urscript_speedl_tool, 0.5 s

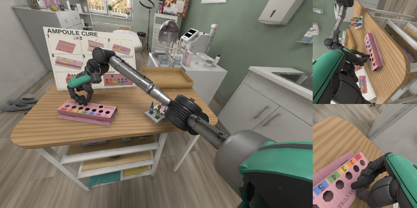R -275 327 372, -7 99 8, -97 -5 -23, 8, tips 15 36 124, 24 61 126, 6 56 124, -10 42 59, -22 40 54. L -485 194 134, -11 78 62, -98 1 -18, 61, tips 15 5 124, 15 -99 126, 6 -44 74, -10 -40 66, -21 -39 60. Base. Head -30 28. Camera 1201, 8 64 76, 99 -12 0

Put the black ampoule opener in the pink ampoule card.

speedl(in_tool([0.000, 0.000, 0.000, 0.00, 0.00, 0.00]), a=5) # right
rq_move(187) # right
set_thumb([-0.001, -0.019, 0.000]) # right
set_index([0.000, 0.013, 0.000]) # right
set_middle([0.000, 0.023, 0.002]) # right
set_ring([0.000, -0.004, 0.006]) # right
set_little([-0.001, 0.000, 0.004]) # right
speedl(in_tool([0.000, 0.000, 0.000, 0.00, 0.00, 0.00]), a=5) # left
rq_move(92) # left
set_thumb([0.000, 0.000, 0.000]) # left
set_index([0.000, 0.000, 0.000]) # left
set_middle([0.000, 0.000, 0.000]) # left
set_ring([0.000, 0.000, 0.000]) # left
set_little([0.000, 0.000, 0.000]) # left
set_base([0.000, 0.000, 0.000])
set_head([0.00, 0.00])
